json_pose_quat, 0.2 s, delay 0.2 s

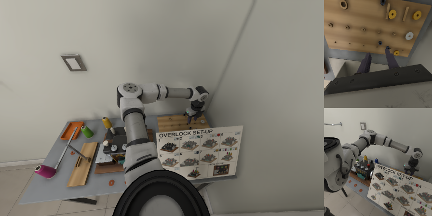R 708 -208 118, 0 0 -100, 46 -89 0, 41. Base. Camera 250 -1 715, 69 -1 -72, -1 -100 0
{"arm": {"position": [0.708, -0.208, 0.118], "rotation": [0.001, -0.972, -0.235, 0.001], "gripper": 0.041}, "base": [0.000, 0.000, 0.000]}

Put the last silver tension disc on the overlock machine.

{"arm": {"position": [0.749, -0.288, 0.081], "rotation": [0.000, -0.973, -0.232, -0.002]}}
